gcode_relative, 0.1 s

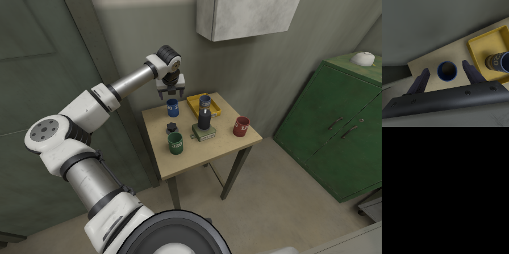R 832 -82 107, 43 -2 -90, -5 -100 0, 80. Camera 248 -21 499, 67 -18 -72, -26 -97 0

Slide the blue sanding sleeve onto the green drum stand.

G91 G1 X-0.3 Y-1.0 Z-12.0 A0.0 B0.0 C0.0 S69.8
